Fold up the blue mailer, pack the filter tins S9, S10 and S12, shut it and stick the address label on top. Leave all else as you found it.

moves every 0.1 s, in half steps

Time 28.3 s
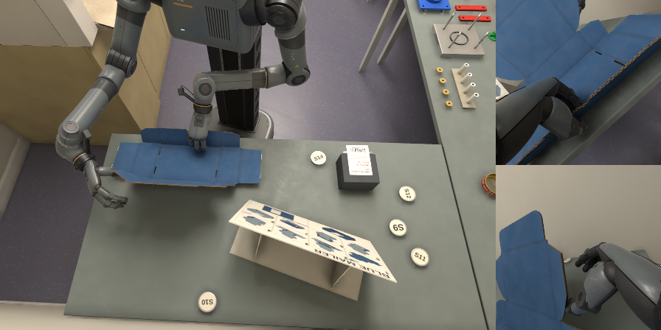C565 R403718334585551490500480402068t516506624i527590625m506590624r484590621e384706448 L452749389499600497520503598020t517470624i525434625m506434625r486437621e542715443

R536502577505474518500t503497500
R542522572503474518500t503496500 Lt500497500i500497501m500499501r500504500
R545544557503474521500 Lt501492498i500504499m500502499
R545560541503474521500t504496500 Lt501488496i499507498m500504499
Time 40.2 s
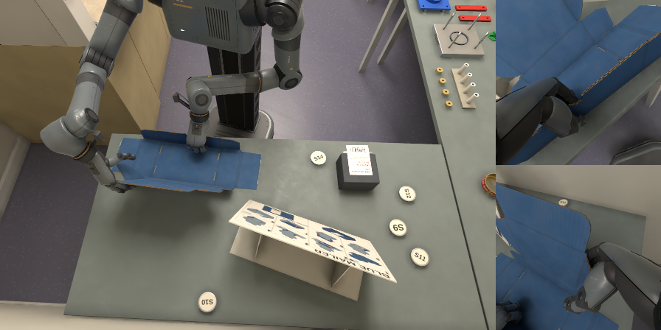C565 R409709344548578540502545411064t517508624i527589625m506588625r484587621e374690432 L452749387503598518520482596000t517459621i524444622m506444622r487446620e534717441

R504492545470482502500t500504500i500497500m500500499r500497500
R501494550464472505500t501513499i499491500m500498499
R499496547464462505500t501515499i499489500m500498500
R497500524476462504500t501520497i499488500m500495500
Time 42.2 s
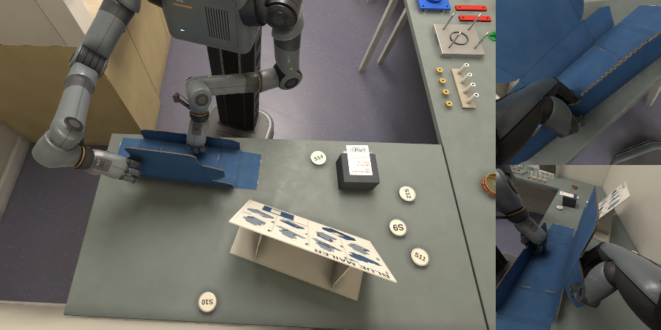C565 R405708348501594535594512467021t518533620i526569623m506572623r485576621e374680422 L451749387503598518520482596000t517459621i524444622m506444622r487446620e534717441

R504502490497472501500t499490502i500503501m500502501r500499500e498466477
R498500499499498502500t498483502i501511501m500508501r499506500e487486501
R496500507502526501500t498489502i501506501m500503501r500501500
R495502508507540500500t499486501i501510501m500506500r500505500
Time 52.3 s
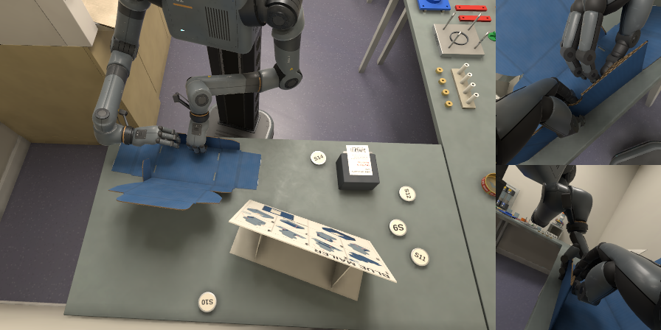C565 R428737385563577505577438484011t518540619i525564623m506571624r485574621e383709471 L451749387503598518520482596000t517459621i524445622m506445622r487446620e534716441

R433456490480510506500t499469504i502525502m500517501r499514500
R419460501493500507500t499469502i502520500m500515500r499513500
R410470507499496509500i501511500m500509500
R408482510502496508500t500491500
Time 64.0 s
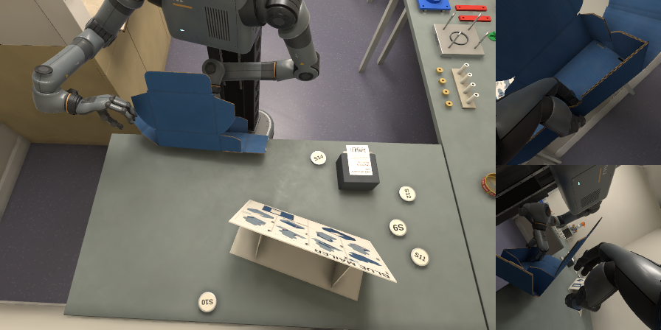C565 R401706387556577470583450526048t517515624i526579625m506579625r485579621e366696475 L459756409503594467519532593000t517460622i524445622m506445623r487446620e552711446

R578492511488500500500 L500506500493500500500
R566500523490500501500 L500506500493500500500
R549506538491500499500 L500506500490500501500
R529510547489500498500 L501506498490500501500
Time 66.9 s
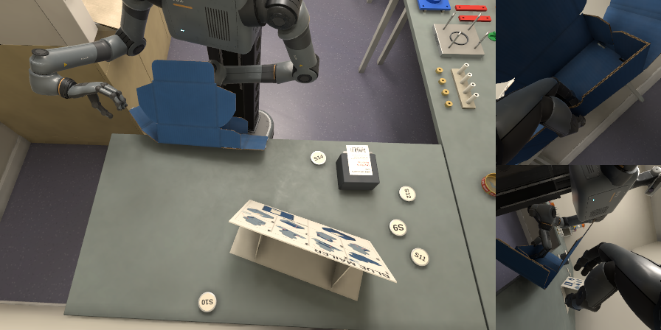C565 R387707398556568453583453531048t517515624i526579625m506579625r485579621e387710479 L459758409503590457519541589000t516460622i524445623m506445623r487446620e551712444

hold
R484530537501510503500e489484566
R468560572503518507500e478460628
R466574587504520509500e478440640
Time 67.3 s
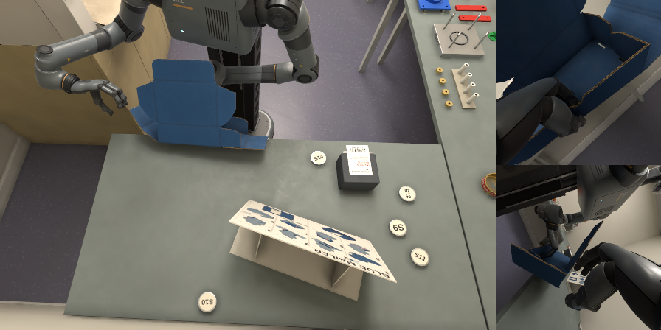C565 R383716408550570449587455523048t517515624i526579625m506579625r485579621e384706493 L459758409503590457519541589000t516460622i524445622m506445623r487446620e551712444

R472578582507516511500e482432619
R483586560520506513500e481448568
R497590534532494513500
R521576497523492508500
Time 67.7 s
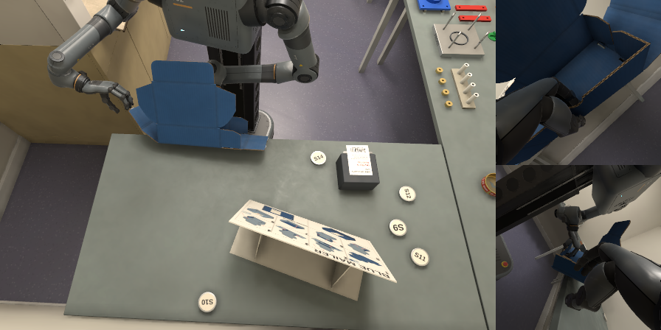C565 R380735419542581460591460515048t517515624i526579625m506579625r485579621e380696508 L459758409503590457519541589000t516460622i524445623m506445623r487446620e551712444

R545552470508496503500
R571522469495494492500
R589500483486492484500
R591492491483496482500
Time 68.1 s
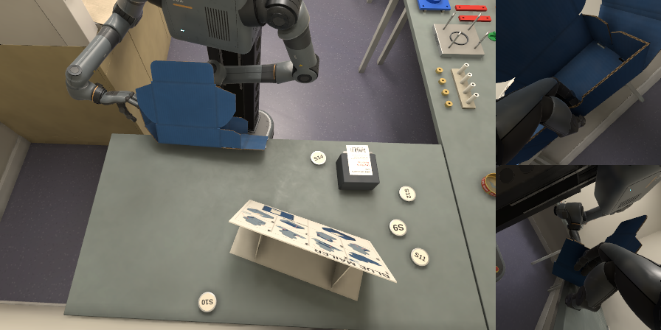C565 R397739414550576458587455521048t517515624i526579625m506579625r485579621e384700505 L459758409503590457519541589000t516460622i524445623m506445623r487446620e551712444

R586490495482500484500
R578490497480504487500
R569490499479506492500
R559490500483508494500
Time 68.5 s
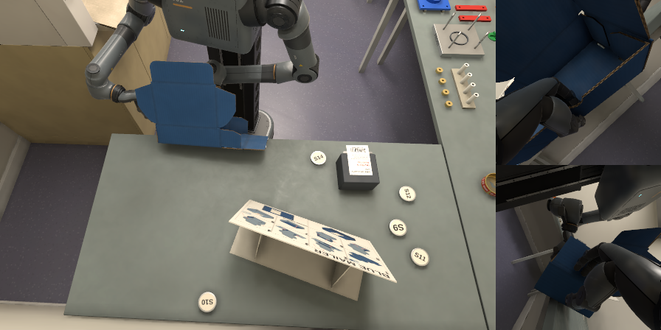C565 R413737413554564446583451525046t517515624i526577625m506578624r485579621e395703510 L459758409503590457519541589000t516460622i524445623m506445623r487446620e551712444

R549490501489506495500
R548492499490506496500m500502501
R543494499490506496500i500504500m500503501
R525498497m500503501
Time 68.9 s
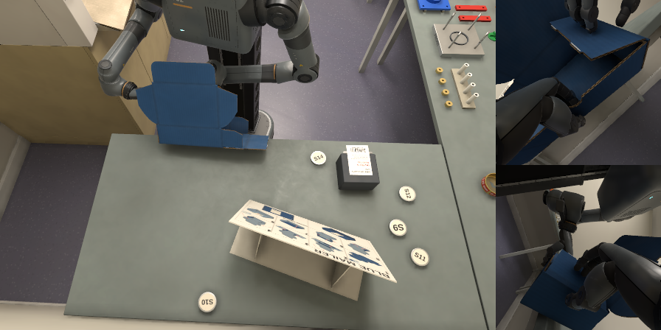C565 R423735413554558439583450525047t517515624i526579625m506578624r485579621e403702515 L459757409503590457519541589000t516460622i524445623m506445623r487447620e551712444

R508500498m500503501 Lt503480491i499511495r500502500
Rm500503501
Ri500499500m500503501
R500502496
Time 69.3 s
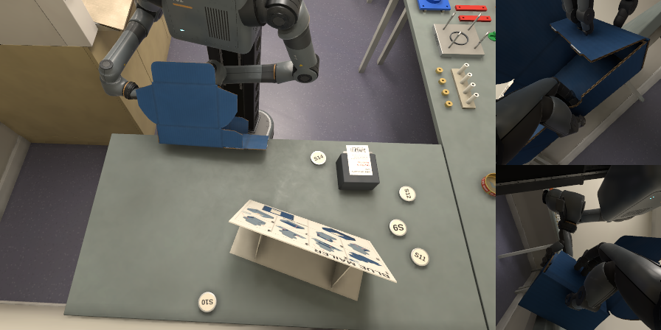C565 R423735413554558439583450525048t517515624i527580625m506579625r485579621e404702515 L459758409503590457519541589000t517460622i524445622m506445623r487447621e551712444

R504510486498498503500 Lr500500499
R506516475496496507500t500503500i500497500m500498500r500497500
R502516475498498506500t500504500i500498500m500499500
R495512478t501511498i500494499m500496499r500495500
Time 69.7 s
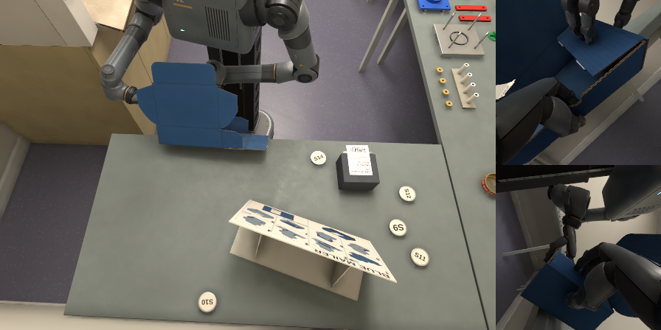C565 R424737409553559439584453528045t517517624i526578625m506580625r485577621e402704512 L459757409503590457519541589000t517460622i524445622m506445623r487447620e551712444

R494512480501504503500t501506499i500497500m500497500
R494514480501506506500t500505499i500496499m500496499r500496500
R498514477502510511500i500496500m500496500r500497500
R499512476504516517500i500495500
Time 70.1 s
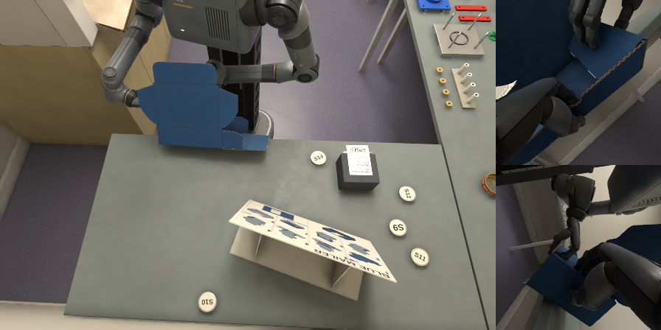C565 R423740405546562437588458523037t517522623i526576624m506576624r485573621e402705510 L459757409503590457519542589000t516460622i524445622m506445623r487447620e551712444

R499508483503512514500
Rt500502500i500495500m500497500r500498499
Rt500503500
hold
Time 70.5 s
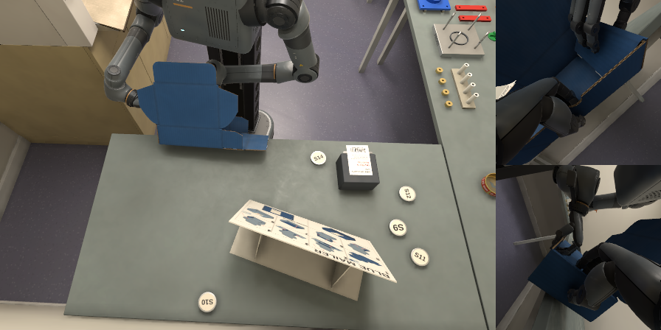C565 R423740404541565436590462519034t517523623i526574625m506574625r485572621e403705511 L459757409503590457519541589000t517460622i524445622m506445623r487447620e551712444

R498502496t499503500m500498500
hold
R499502494501502503500 Lt503479491i499512495m500506497r500501500
R500506486505510510500i500496499 Lt504478490i499513494
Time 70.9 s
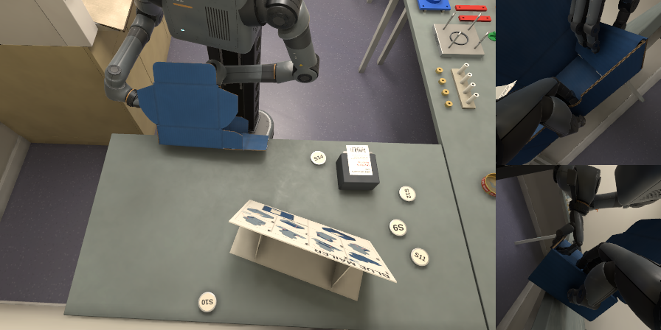C565 R422740404539566436591463518033t517524623i526574625m506574625r485571620e403705511 L459757409503590457519542589000t517460622i524445622m506445623r487447620e551712444

R502508478510518521500 L498504496503500499500t504477490i499514494m500507497
R505508477509522527500t500504499i500495499m500497499 Lr500502500
R503508483508524529500t500505499m500497499 L499502497502500501500
R505510489506524528500t500506499i500496500m500497499 L498502499503502502500
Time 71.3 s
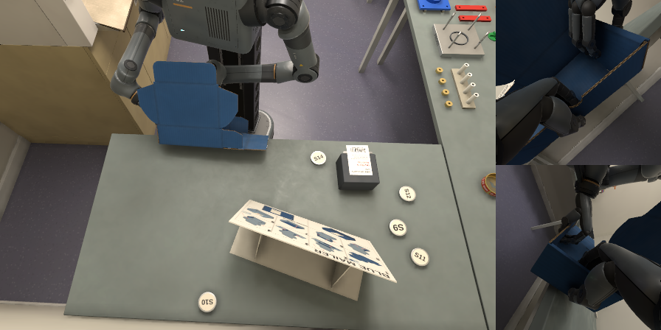C565 R422742400514575436598481500028t516526623i526570624m506571624r485571620e405704514 L459757409502591458518541589000t517460622i524446622m506446623r487447620e551712444

R505508492505522527500t501507499i500496500m500497500
R502504494t501507499i500495500 L499502497
R498502496499502502500t501508499i500495499m500497500 L499502497502500501500
R494502498499496494500t501510498i500494499m500497499
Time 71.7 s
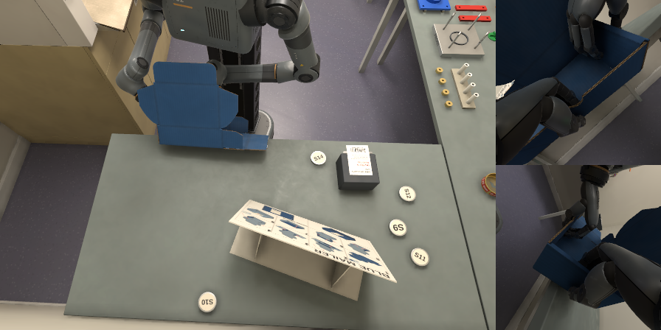C565 R422743399503577436599489493023t517529623i525568624m506569624r485571620e408703516 L459757409501591459519540590000t517460622i524446622m506446623r487448620e552711444

R491500499501494491500t501511498i500493499m500496499 L499500497504500500500
R490500496506492490500i500492498m500495499r500499500 L498496499510500499500
R492498495514492490500t501511498i499491498m500494499 L500492500515500498500
R490498494518494490500t501512497i499490497m500493498 L500490500520500498500
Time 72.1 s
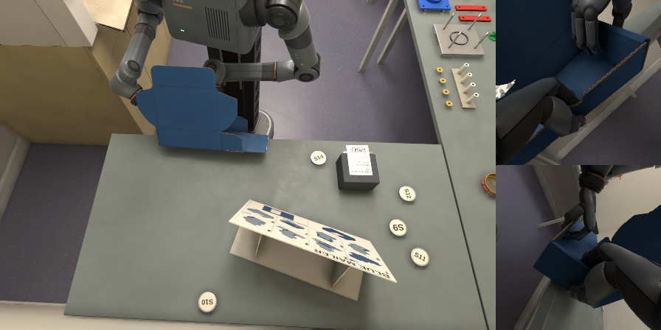C565 R421743399512580442598483497020t517531623i525568624m506568625r485570620e404704512 L458756410502594467519532593000t517460622i524445623m506446623r487447620e552711445

R491498492518494490500t501513496i499489497r500499500 L500490500520500498500
R494498491520496494500t501514496i499487497m500492498 L500490500520498498500r500503499
R496498491521498497500i499486496r500499500 L501490498521498497500
R496498491520496491500t501515495m500491497r500499500e483514463 L504490498523500498500
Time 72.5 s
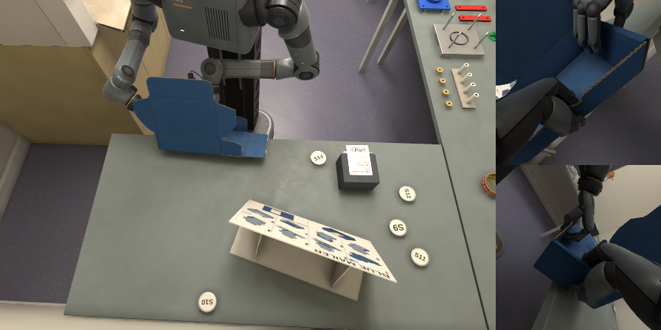C565 R420743397517587453598479497019t517532623i525568625m506568625r485569620e398707505 L458754410503598480519519596000t517460622i524445623m506446623r487447621e552711447

R494498491519494486500e485514460 L502490497523500498500
R493498489524496489500t501517494i499485495r500498500 L500490496524500499500
R495498485527500495500 L500488493527500498500
R495500482530500498500t501518494i499483495m500490496 L498488489530500498500
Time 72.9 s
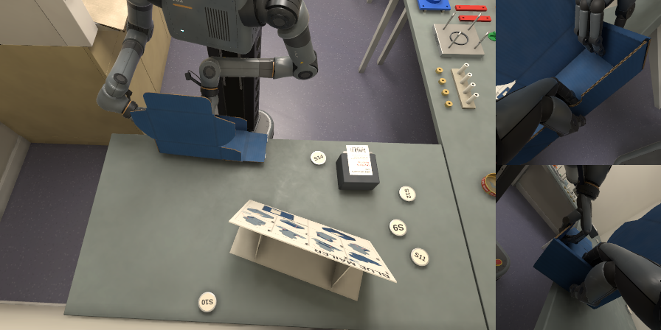C565 R419743395524593472596473494018t516533622i525568625m506568625r485568621e394710495 L458751409504600502519497598000t517460622i524445623m506446623r487447621e550712448

R493502481531500496500t502519494m500489496r500497500 L497488486531500496500e477510492
R490502479530502498500 L495488482530502498500
R488502478527502498500t502521492i499482494m500489496r500497499 L493490481527502498500
R488502481520500498500t502522492i499482494m500489496r500496499 L491492480520502498500
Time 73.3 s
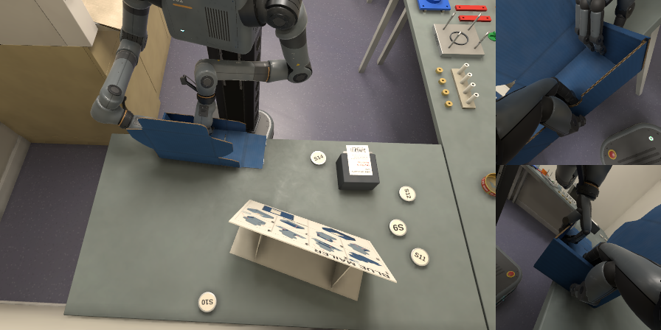C565 R417744391525596492596474487013t516535622i525564624m506565624r486566620e389711484 L457749406505597523520476595000t517460622i524445623m506446623r487448621e544714446

R487500483513500499500t503523491i499482494m500489496 L490496482513502499500
R487500483507502500500 L488498481
R484500480503504499500 L485498479503502499500
R481500478t503523491i499485495m500492497r500498500 L482500472501504498500
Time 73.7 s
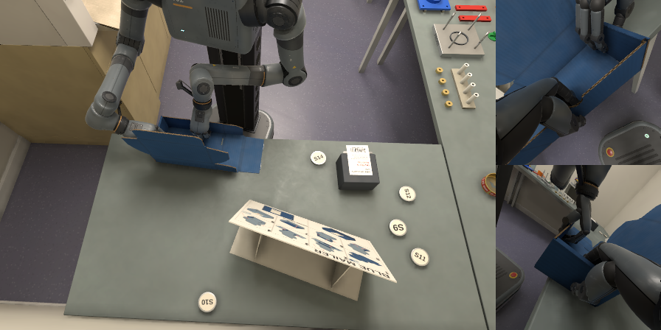C565 R414744387526597496595474484007t516537622i525560623m506561623r486564620e387711477 L454748402506596527522472593000t517460622i524445623m506446623r487448621e539715443

R476500475498504499500 L476500466500504500500
R472500470500506500500 L472500461500504500500
R469500466500506500500t504522490i499486494m500492497r500498500 L470498457500506500500e469504459
R466500464500506500500 L466500453500508500500e477500436
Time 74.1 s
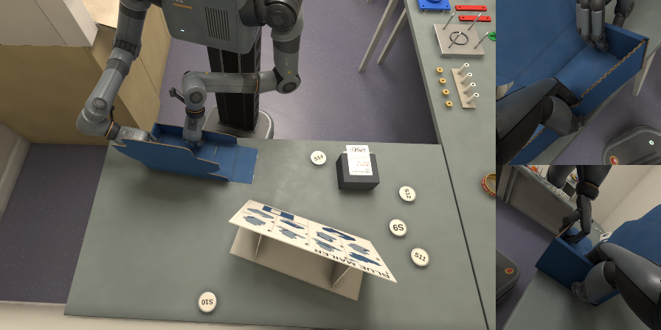C565 R408744381526597495595474481004t515538622i525559623m506560623r486562620e385710472 L449748394508596527525472593000t517460622i524446623m506446623r487448620e533717437

R464500460500508500500 L464500449500508500500e476498430
R461500457500508500500 L462500445500508500500e471494434
R458500454498508499500 L458500443500508500500e472488425
R454500452498508499500 L454500438500508500500e470482420
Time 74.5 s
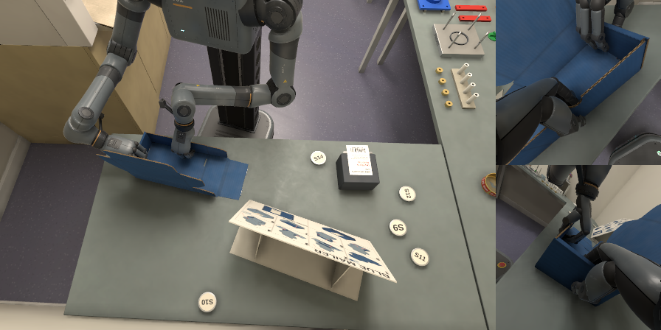C565 R398744371526596493593474474004t516538622i525558623m506559623r486562620e382708464 L439748381510596526532472591000t517460622i524446623m506446623r487448620e527715421

R456500453500508500500r500498500 L459500438500508500500e474478422
R473498471500506500500 L474500462t502476489r500502499e486484451
R494498491 L491500487499502502500
Rr500497499
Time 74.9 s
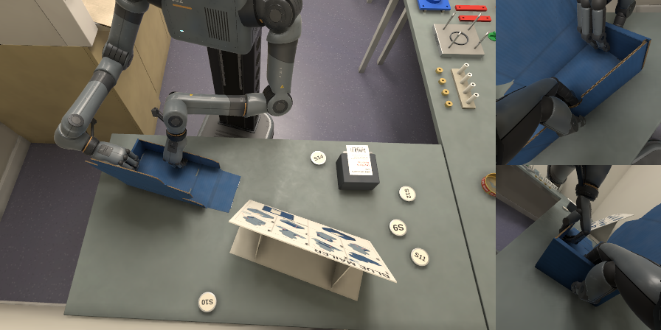C565 R393744365525596492592474471004t516538622i525558623m506559623r486561620e380706458 L434748374510596526535472590000t516460622i524446623m506446623r487448621e523712410

hold
R503500499499500502500 L500500500t502482493i499511496m500505498
R503502499502500508500 L500498500494500501500t501494498i500504499m500502499r500501500
R503502499504500512500 L502496501488500504500t500501500i500499500m500499500r500499500
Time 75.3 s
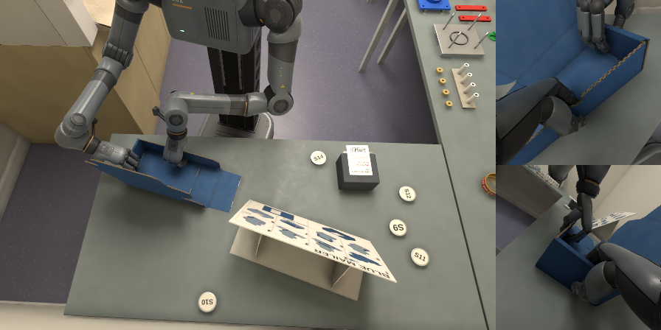C565 R393745365521597493593478470004t516538622i525558623m506559623r486560620e380706458 L434748374509597523535476590000t516461623i524445623m506446623r487448621e524712410

R504500500504500509500 L502496504487500506500t500501500r500498500
L502490504484500506500t500501500i500498500m500498500r500498500
L501462506481500507500t500502500i500498500m500497500r500497500
L497434508479500510500t500507500i501493500m500493500r499493500
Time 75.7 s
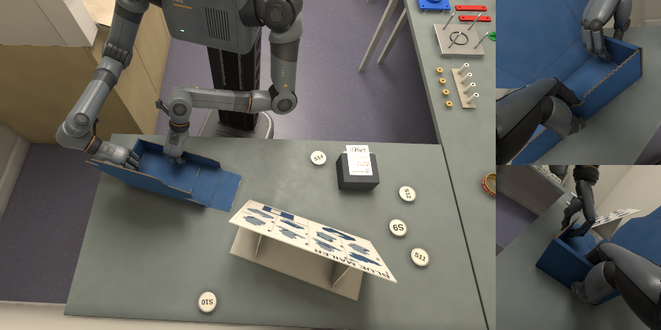C565 R393745365518598494593481470004t516538622i525558623m506559623r486560620e380706458 L434742374503600509536490593005t516464623i524443623m506443623r487445621e528712411

L478426517476496516500t500512500i501487501m500488501r499487500
L453432525476492520500t500511500m500489501e477502499
L432448528478492524500i501494501r499491500
L420468530481494526500t501503501
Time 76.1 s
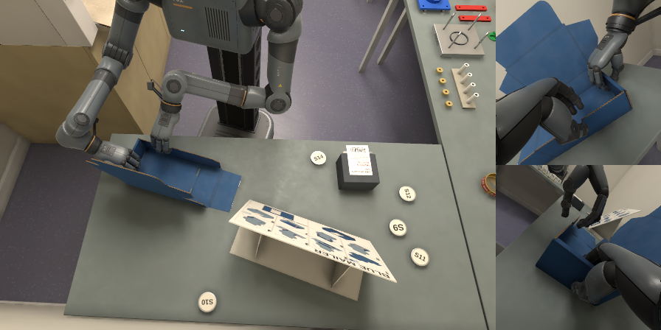C565 R393745365518598494593481470004t516538622i525558623m506559623r486560620e380706458 L423729379487599491531512594028t516475623i526431624m506431624r485431621e523713412

L422488529483498527500
L431498527482502529500i500499500
L435508525483506530500e487498499
Rt505522491i499487495m500494498r500497499 L439512521486508526500m500499501e487496494
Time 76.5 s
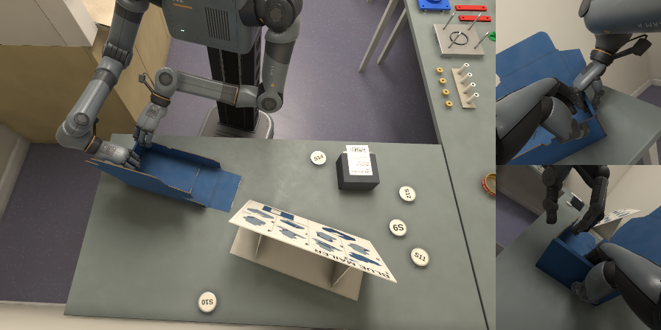C565 R393744365518598494593481470004t516538622i525558623m506559623r486560620e380706458 L406729384467592479528531591029t517476624i526430624m506431624r485430621e517713413

L465510511492504516500t500501500
hold
L499500502
Rt504523491i499486495m500493498r500497499
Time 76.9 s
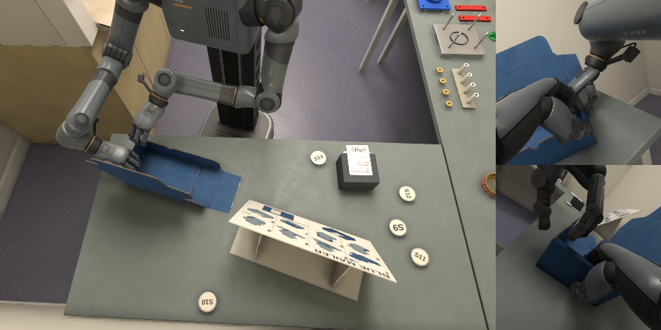C565 R393745365518598494594481470004t516538622i525558623m506559623r486560620e380706458 L403729385462590478527534590031t517477624i526430624m506430625r485430621e516713413

hold
hold
Rt504518493i500489496m500494498 L505514496498502499500
Rt503513495i500492497m500496498r500498499 L508526495498504499500
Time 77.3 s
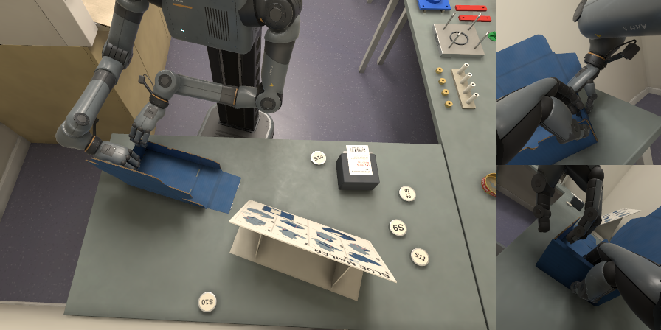C565 R393744365518598494594481470004t516538623i525558624m506559624r486560620e380706458 L403731384463590477528534590031t517477624i526430624m506430625r485430621e517713413

Rt503510497i500494498m500497499 L507530497
Rt502509497i500495498r500499499 L503530499
Rt502508498m500498500 L501534498
Rt502507498i500496499r500501500 L501542498i500502501
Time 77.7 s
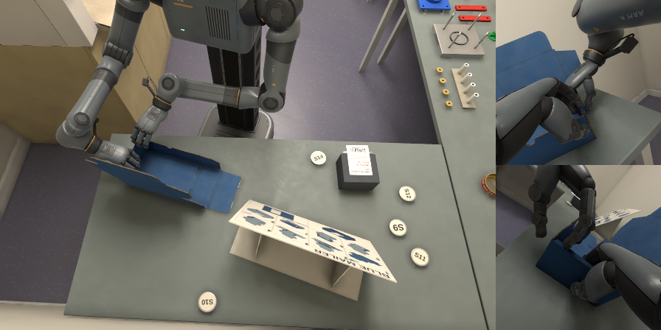C565 R394744366518598494594481470006t516536623i525558624m506559625r486560619e380706458 L404734385460588476528537588032t517477624i526427624m506430625r485430621e519713413

Rt502506498 L500542496
Rr500502501 Li500505501
Ri500497499m500499499 Li499507501
L502538489
